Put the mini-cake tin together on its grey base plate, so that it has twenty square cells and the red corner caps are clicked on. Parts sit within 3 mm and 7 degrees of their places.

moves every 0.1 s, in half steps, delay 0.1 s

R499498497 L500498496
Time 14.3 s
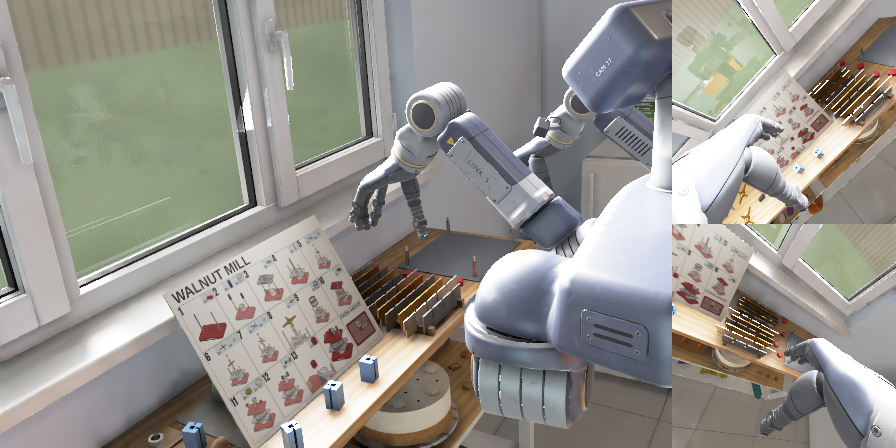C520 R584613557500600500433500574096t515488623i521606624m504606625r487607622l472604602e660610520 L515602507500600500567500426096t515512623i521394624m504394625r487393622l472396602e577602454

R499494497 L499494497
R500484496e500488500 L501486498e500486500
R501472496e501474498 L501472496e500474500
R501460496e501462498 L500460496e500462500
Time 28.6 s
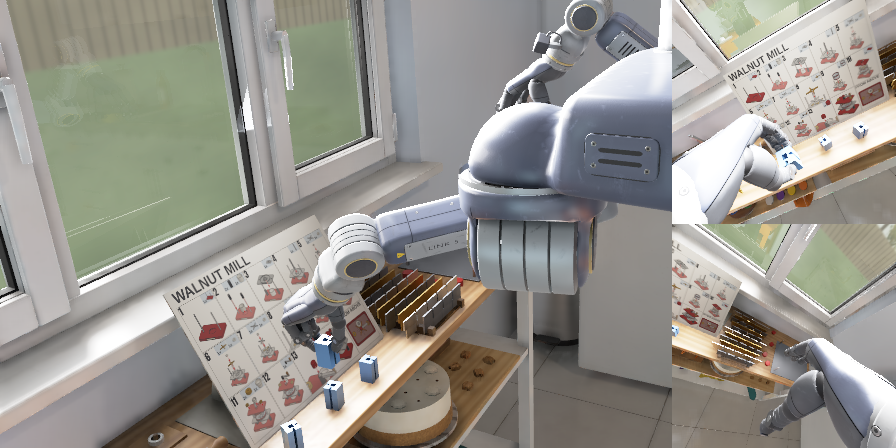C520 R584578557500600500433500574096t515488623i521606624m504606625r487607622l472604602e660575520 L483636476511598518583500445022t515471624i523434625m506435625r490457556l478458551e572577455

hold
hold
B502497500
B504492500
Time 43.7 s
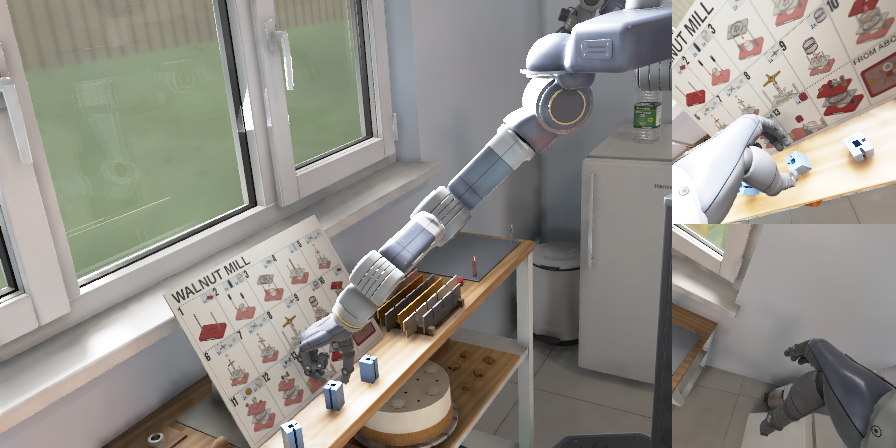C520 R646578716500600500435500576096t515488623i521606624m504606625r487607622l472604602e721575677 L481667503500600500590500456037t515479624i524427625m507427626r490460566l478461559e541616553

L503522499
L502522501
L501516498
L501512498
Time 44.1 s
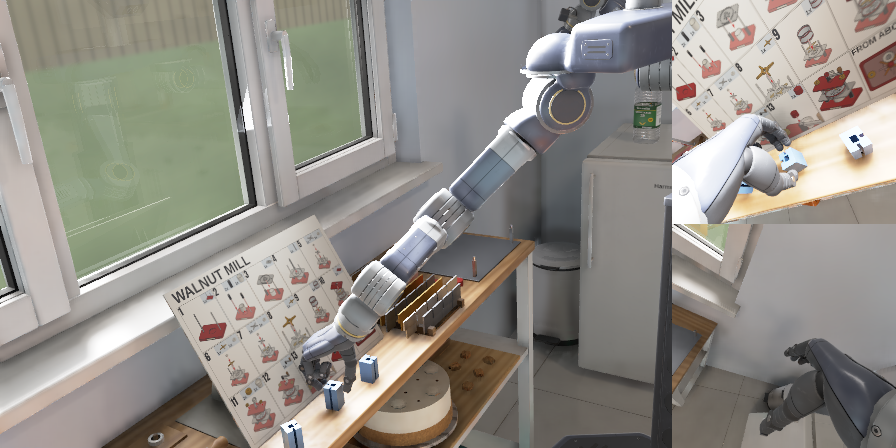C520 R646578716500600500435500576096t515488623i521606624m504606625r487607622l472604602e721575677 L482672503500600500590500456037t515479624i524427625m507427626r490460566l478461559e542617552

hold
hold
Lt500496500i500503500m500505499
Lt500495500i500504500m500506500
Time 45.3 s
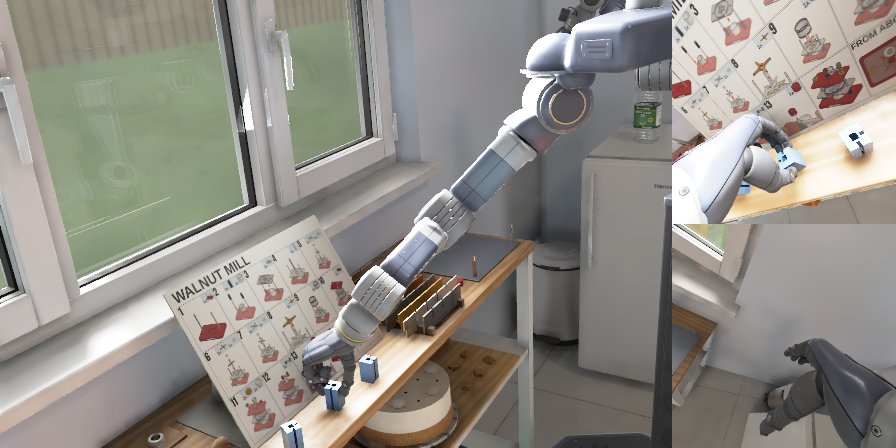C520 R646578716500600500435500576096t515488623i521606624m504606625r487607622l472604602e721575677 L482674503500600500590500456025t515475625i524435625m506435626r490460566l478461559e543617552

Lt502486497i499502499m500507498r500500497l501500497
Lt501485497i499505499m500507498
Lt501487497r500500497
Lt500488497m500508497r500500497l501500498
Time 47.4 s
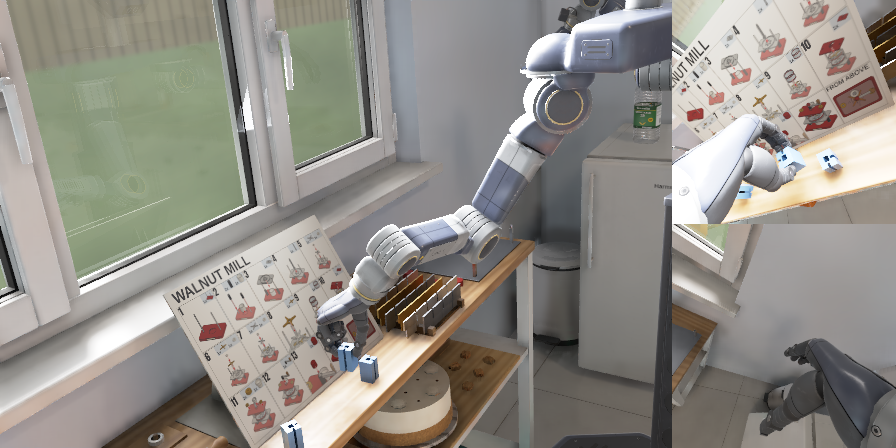C520 R646578716500600500435500576096t515488623i521606624m504606625r487607622l472604602e721575677 L491660515499600499590500456022t514472624i523435625m506436626r490457556l478458551e556628556

L558478576
L556490576501502498500
L558498576
L558500576503502499500
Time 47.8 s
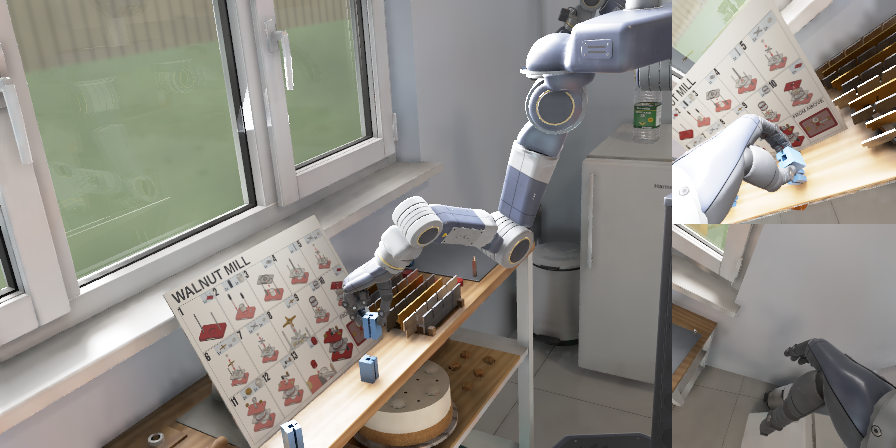C520 R646578716500600500435500576096t515488623i521606624m504606625r487607622l472604602e721575677 L503655533500600499589500454022t514472624i523435625m506436626r490457556l478458551e574635563

L556500576502504501500
L556500576
L556500576503502499500
L556500576503502499500e585480387
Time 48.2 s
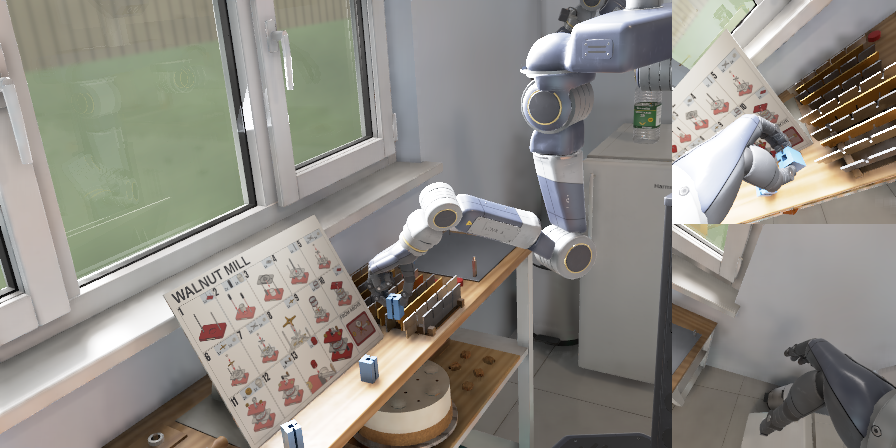C520 R646578716500600500435500576096t515488623i521606624m504606625r487607622l472604602e721575677 L516655550500600499588500452022t514472624i523435625m506436626r490457556l478458551e601640551

L556500576
L556500576502502501500
L556502576503502499500
L556500576501502498500
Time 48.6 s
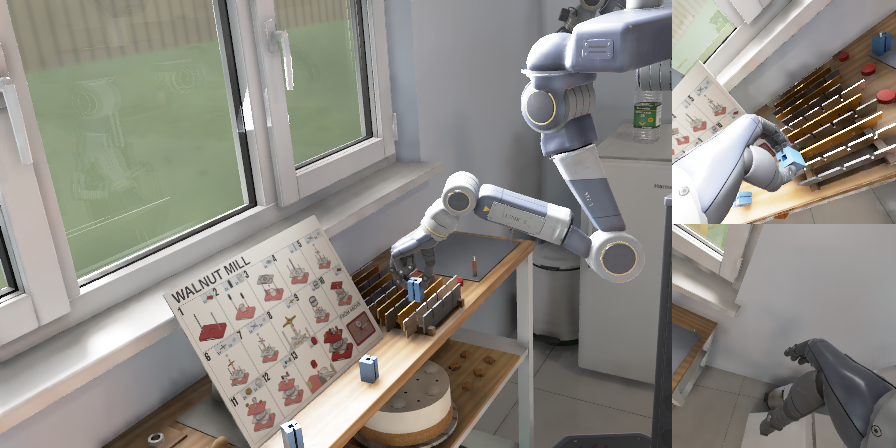C520 R646578716500600500435500576096t515488623i521606624m504606625r487607622l472604602e721575677 L529655568500600500587500451022t514472624i523435625m506436626r490457556l478458551e616634529

L556498576500504500500
L556500576
L556500576503502499500
L554498575503502499500
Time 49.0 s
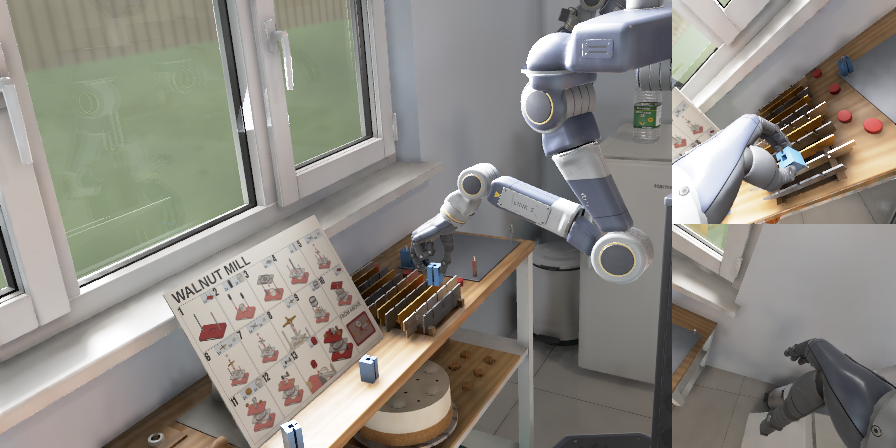C520 R646578716500600500435500576096t515488623i521606624m504606625r487607622l472604602e721575677 L541655585500600500586500449022t514472624i523435625m506436626r490457556l478458551e617632522

L554498575
L556500576501502498500
L556500576501504498500
L557500574500504500500
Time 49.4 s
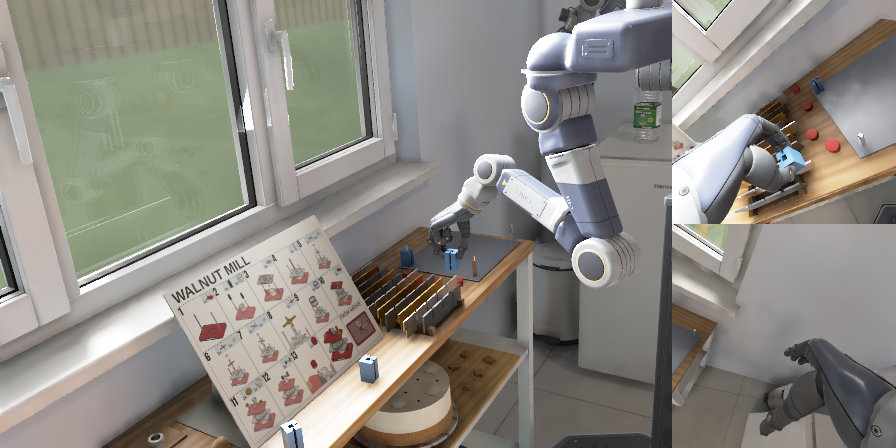C520 R646578716500600500435500576096t515488623i521606624m504606625r487607622l472604602e721575677 L554655603500600500585500448022t514472624i523435625m506436626r490457556l478458551e610634523

L557498574
L556498576500502500500
L554500575
L554500575501504498500
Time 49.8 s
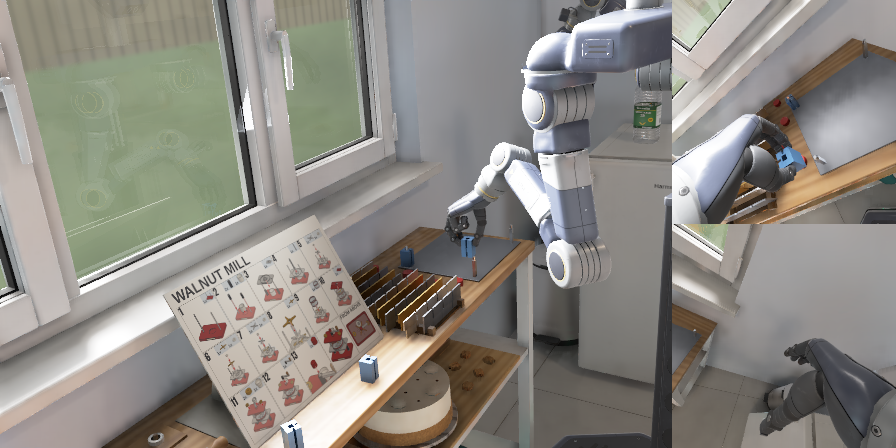C520 R646578716500600500435500576096t515488623i521606624m504606625r487607622l472604602e721575677 L566655620500600500584500446022t514472624i523435625m506436626r490457556l478458551e601638534

L556498576
L556498576
L555498573500502500500
L555498573
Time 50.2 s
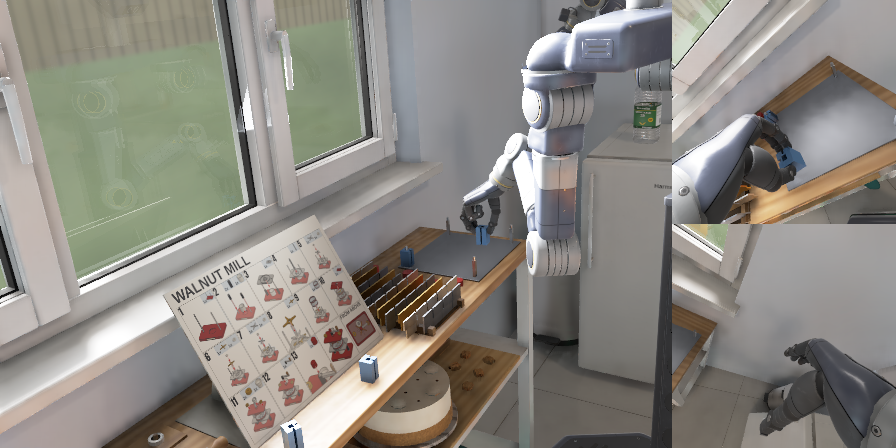C520 R646578716500600500435500576096t515488623i521606624m504606625r487607622l472604602e721575677 L579655637500600500583500445022t514472624i523435625m506436626r490457556l478458551e594640550

L556498576501504498500
L556500576
L557504574503502499500
L555508573502502501500
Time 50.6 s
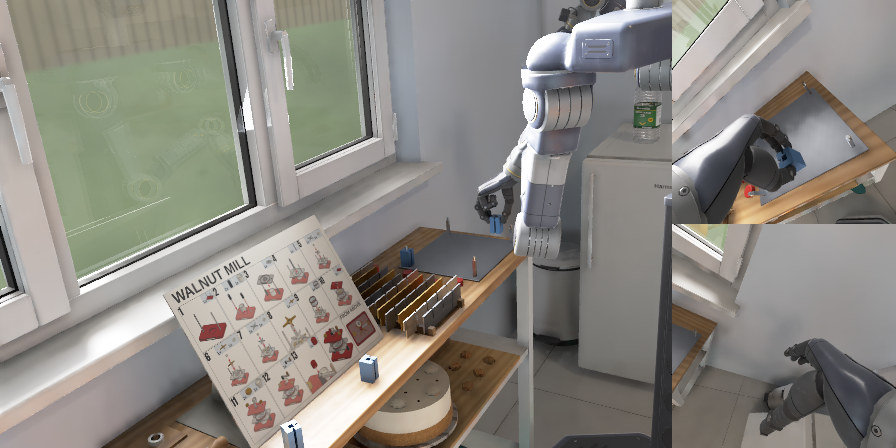C520 R646578716500600500435500576096t515488623i521606624m504606625r487607622l472604602e721575677 L591656655500600500582500443022t514472624i523435625m506436626r490457556l478458551e592637569

L552506570
L548502564501502498500
L534498545
L519496527503502499500
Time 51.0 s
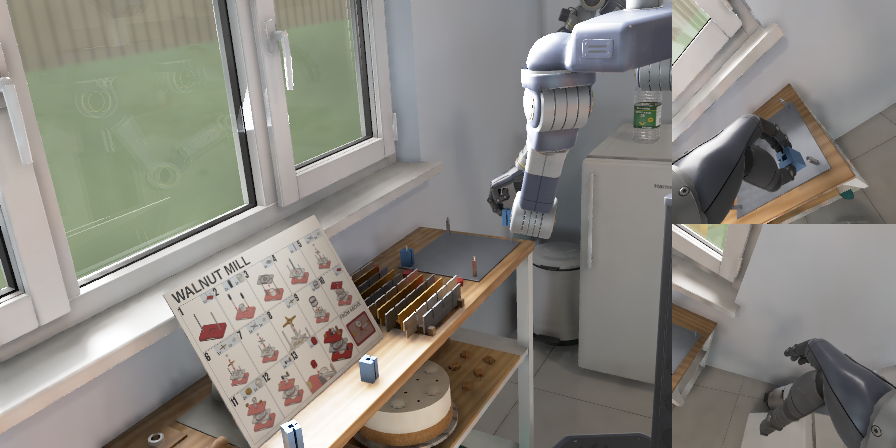C520 R646578716500600500435500576096t515488623i521606624m504606625r487607622l472604602e721575677 L602657670500600499582499442022t514472624i523435625m506436626r490457556l478458551e595631584

L509498510
hold
hold
L499498497
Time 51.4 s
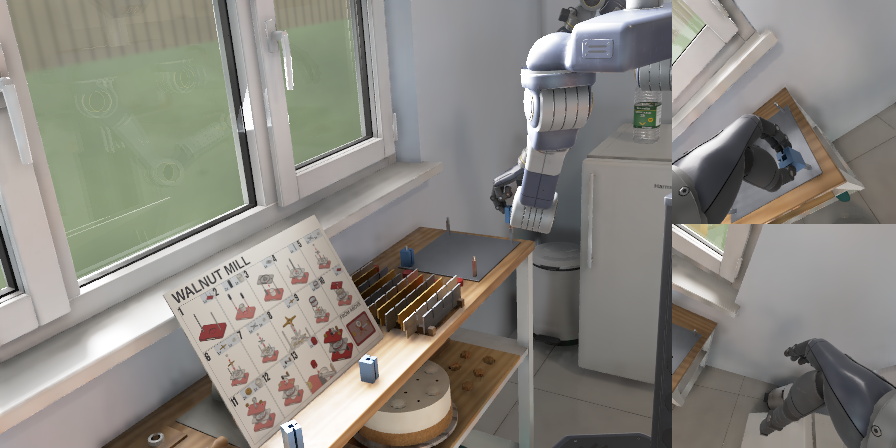C520 R646578716500600500435500576096t515488623i521606624m504606625r487607622l472604602e721575677 L604657673500600500581500441022t514472624i523435625m506436626r490457556l478458551e596629587

hold
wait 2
L498498495
hold
hold
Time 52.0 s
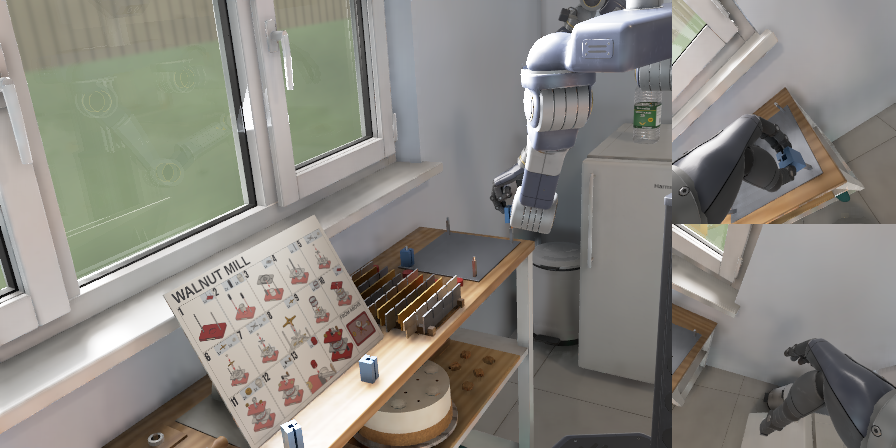C520 R646578716500600500435500576096t515488623i521606624m504606625r487607622l472604602e721575677 L604657672500600500581500441022t514472624i523435625m506436626r490457556l478458551e596630587

L499498497499500502500
hold
L501500498500502500500
L501504498502504501500
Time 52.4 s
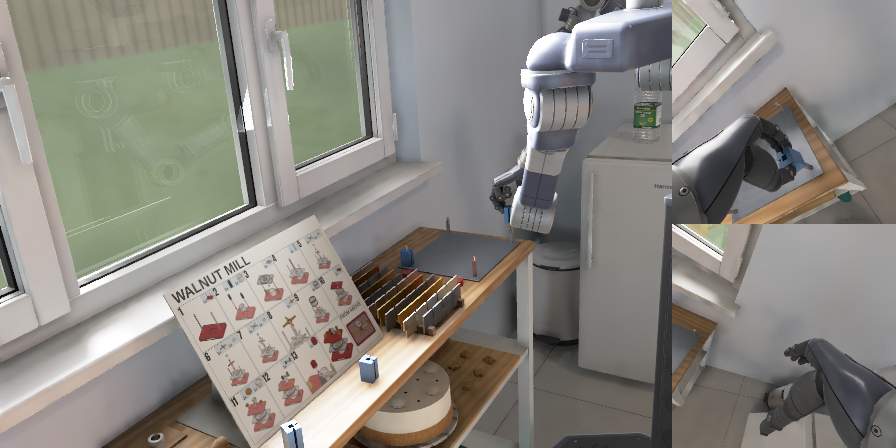C520 R646578716500600500435500576096t515488623i521606624m504606625r487607622l472604602e721575677 L604657673500600500581500441022t514472624i523435625m506436626r490457556l478458551e596630587

L501506496502504501500
L501506496
L501508498500502500500
L499516497
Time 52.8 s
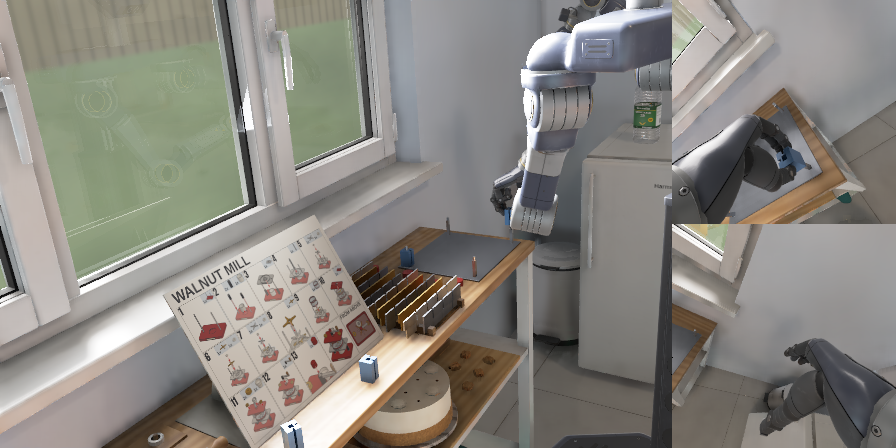C520 R646578716500600500435500576096t515488623i521606624m504606625r487607622l472604602e721575677 L604659673499600501580501439022t514472624i523435625m506436626r490457556l478458551e596630586

L499518497
L499516497502500501500
L501510498
hold
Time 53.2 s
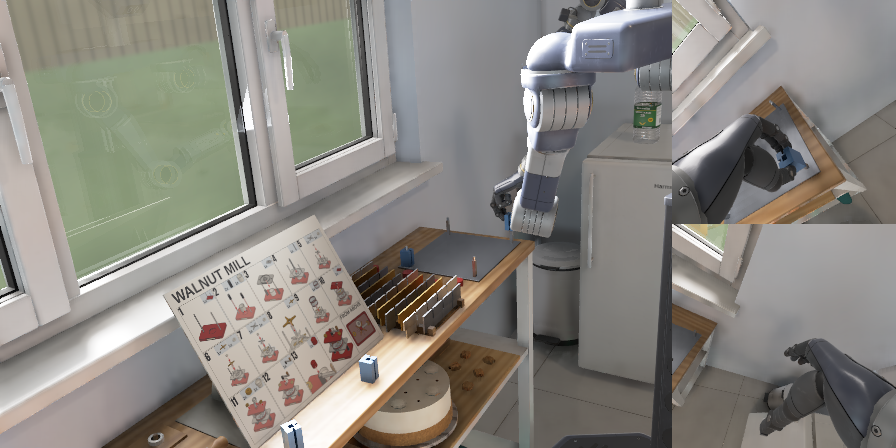C520 R646578716500600500435500576096t515488623i521606624m504606625r487607622l472604602e721575677 L604663672499600501579501439022t514472624i523435625m506436626r490457556l478458551e595631585

hold
L499498497
hold
L499502497
L501506498t499489497i501504499
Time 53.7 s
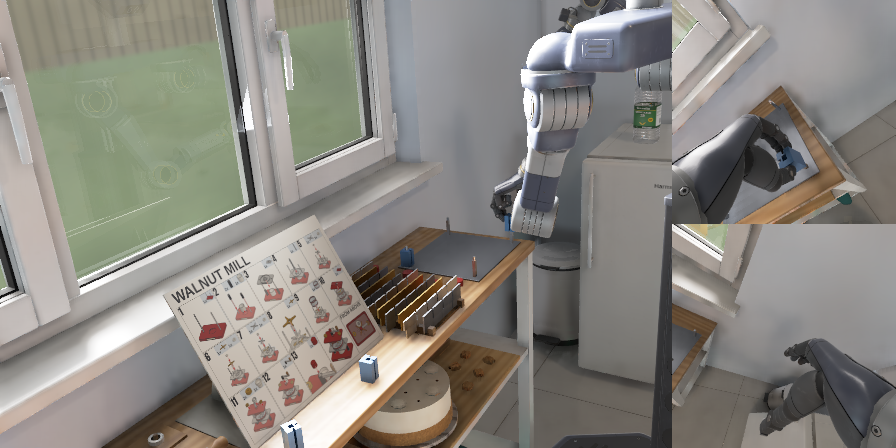C520 R646578716500600500435500576096t515488623i521606624m504606625r487607622l472604602e721575677 L604663673499600501579501439022t514472624i523435625m506436626r490457556l478458551e595631585

L501514498
L499522497
L500528496
L499530497
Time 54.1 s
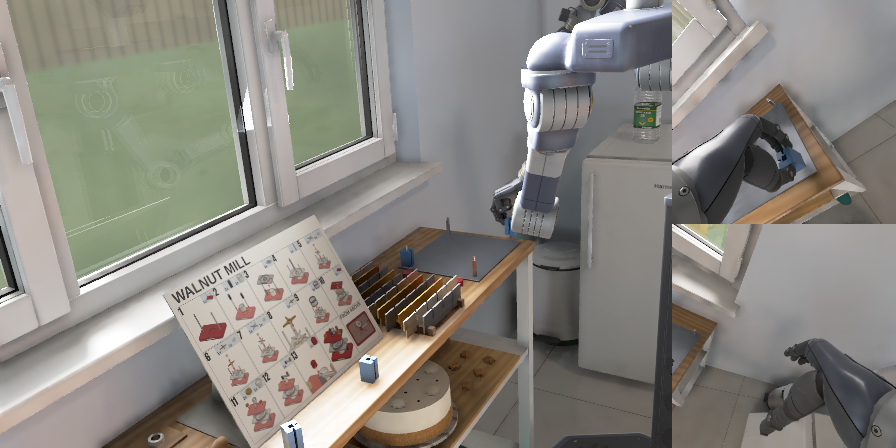C520 R646578716500600500435500576096t515488623i521606624m504606625r487607622l472604602e721575677 L604666673499600501579501439022t514472624i525435625m506436626r490457556l478458551e596631584

L499526497
L501518498
L501508498
hold
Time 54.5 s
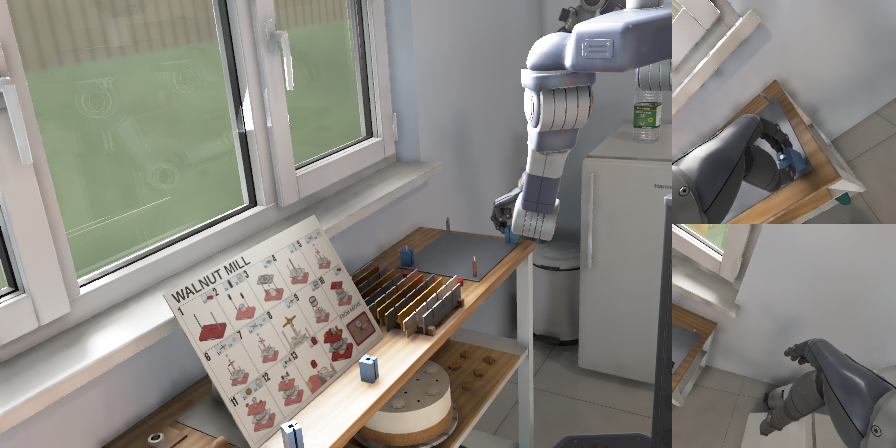C520 R646578716500600500435500576096t515488623i521606624m504606625r487607622l472604602e721575677 L604672673499600501579501439022t514472624i525436625m506436626r490457556l478458551e596632583

Lt501488497m500509496
hold
hold
L499500497t501494499i499502500m499504499
Lt499500500i500499500m499500500
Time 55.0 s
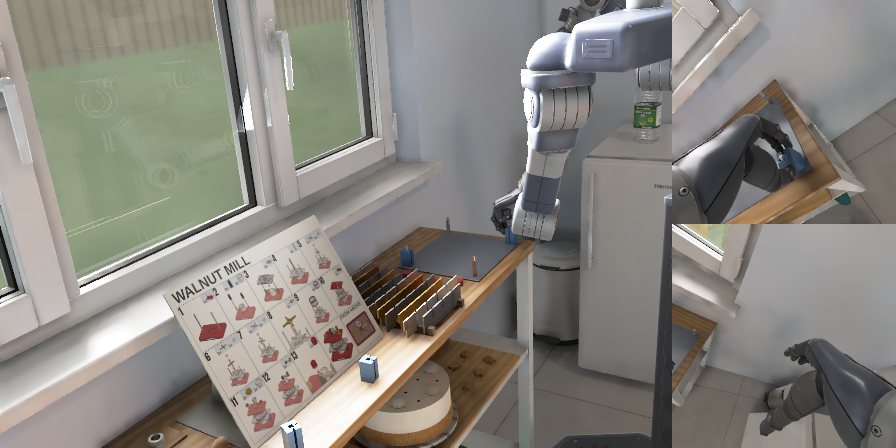C520 R646578716500600500435500576096t515488623i521606624m504606625r487607622l472604602e721575677 L604673673499600501579501439022t514472624i525436625m506436625r490457556l478458551e596632583

Lt500501500i500498500m500498500
Lt500503500i500497500m500497500
Lt500504500i500496500m500496500
Lt500505500i500495500m500494500r500501502l500501501
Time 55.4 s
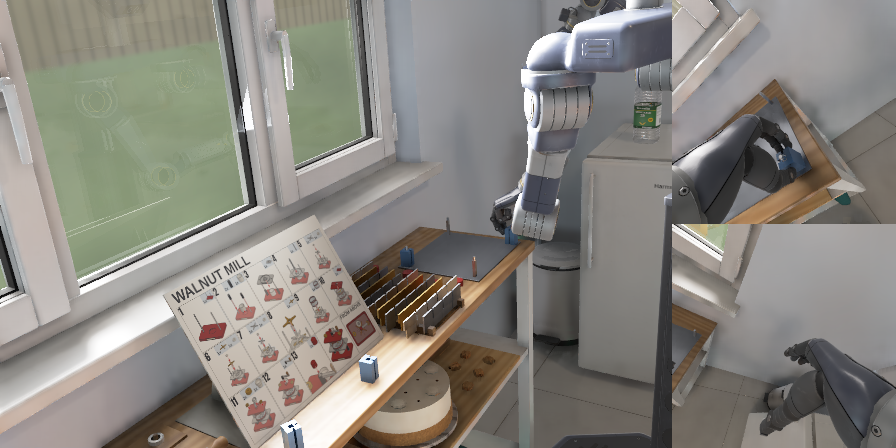C520 R646578716500600500435500576096t515488623i521606624m504606625r487607622l472604602e721575677 L604673673499600501579501439027t514475625i524433625m506434626r490457556l478458551e596632583

Lt501503500r500503503l501503503
Lr500501505l500501504
Li499499500r500501503l501502504
Lr500500502l501501506
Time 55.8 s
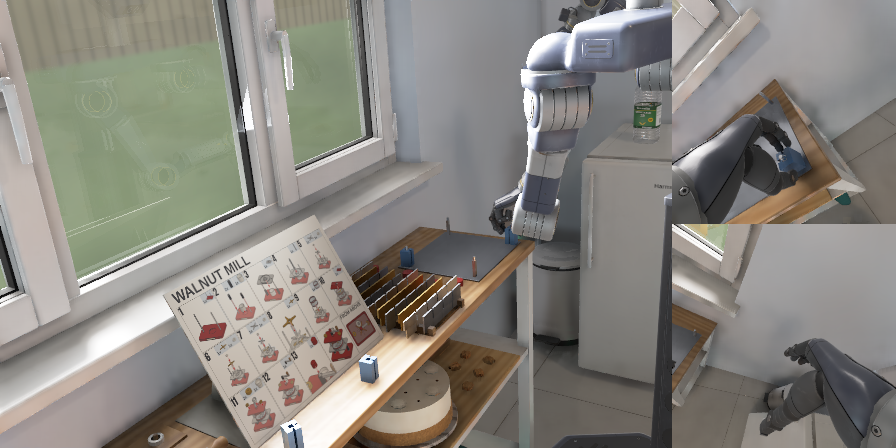C520 R646578716500600500435500576096t515488623i521606624m504606625r487607622l472604602e721575677 L604673673499600501579501439035t514478625i524429625m506428626r490459560l478460554e596632583

Lr500499504
Lr500500504
hold
hold
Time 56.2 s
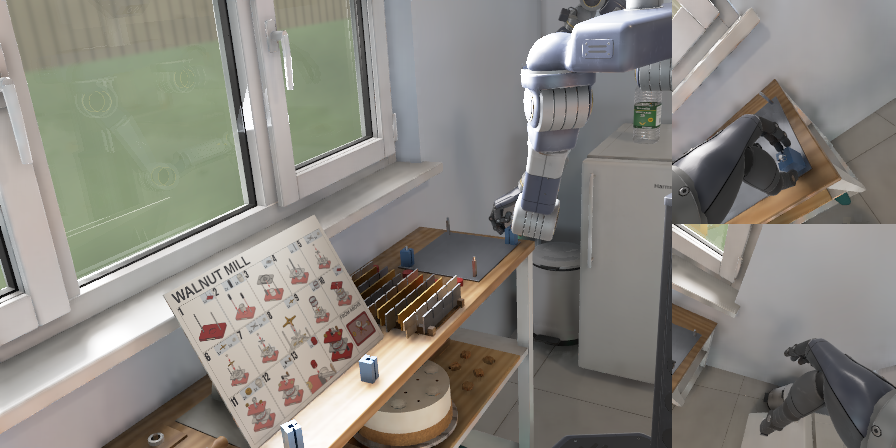C520 R646578716500600500435500576096t515488623i521606624m504606625r487607622l472604602e721575677 L604673673499600501579501439035t514479625i523429625m506428626r490459564l479461559e596632583

L501486496r500501501
L500474496
L500462496r500501501
L495456491t501501500i500499500m500499500r500500501
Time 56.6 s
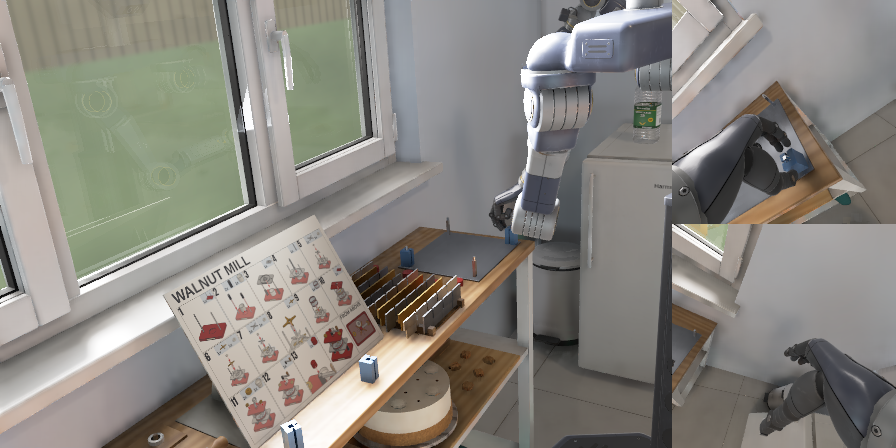C520 R646578716500600500435500576096t515488623i521606624m504606625r487607622l472604602e721575677 L604669672499600501579501439035t514479625i523429625m506428626r490460565l479461559e596632583

L482464474500496500500
L467482453500492500500
L453494432500488500500
L443498420500486500500
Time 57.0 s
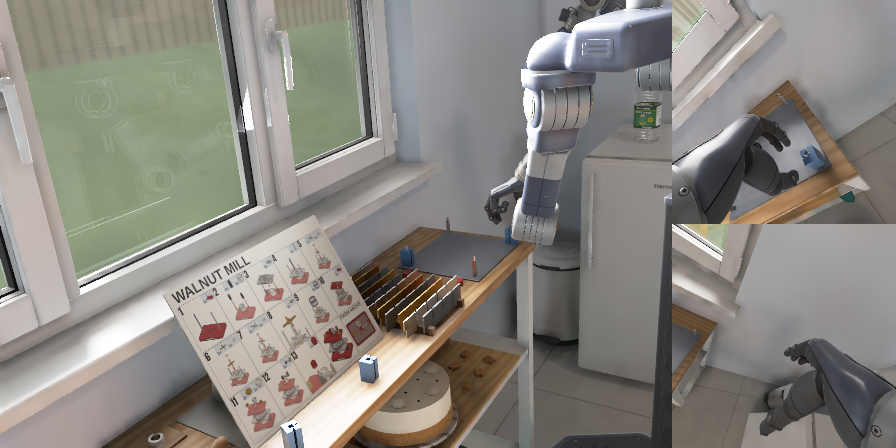C520 R646578716500600500435500576096t515488623i521606624m504606625r487607622l472604602e721575677 L599663665499600501582501442037t515480625i523428625m506427626r490460566l479461559e594633580

L439500414500486500500
L440500412498486499500
L440500412497486501500
L439500414499484502500
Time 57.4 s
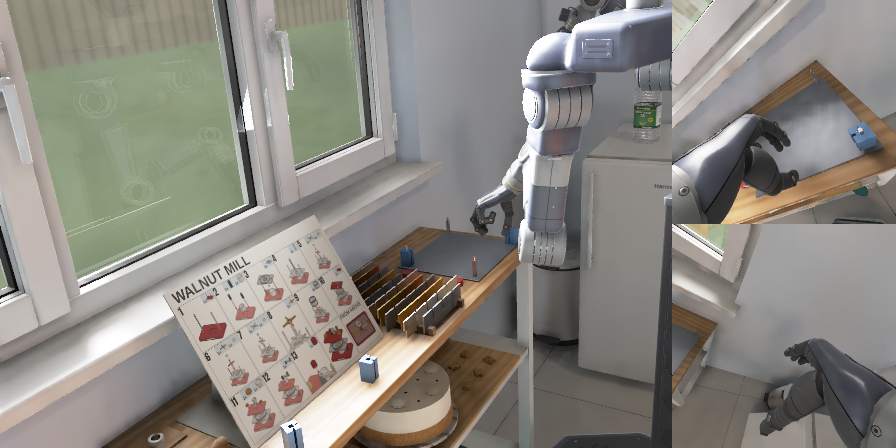C520 R646578716500600500435500576096t515488623i521606624m504606625r487607622l472604602e721575677 L586663646500600501588501452037t515480625i523428625m506427626r490460566l479461559e593639563

L439500414500484500500
L439500414500486500500
L439500414500486500500
L440500412500484500500
